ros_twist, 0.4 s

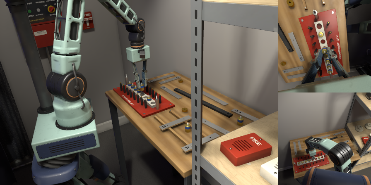R 354 232 95, 0 -1 -100, -97 -25 0, 21. Base. Camera 109 -840 577, 19 88 -44, 96 -25 -10

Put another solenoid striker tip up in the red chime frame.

twist: {linear: {x: -0.001, y: 0.013, z: -0.050}, angular: {x: 0.00, y: 0.00, z: 0.00}}
gripper: {position: 0.013}
cmd_vel: {linear: {x: 0.000, y: 0.000}, angular: {z: 0.000}}
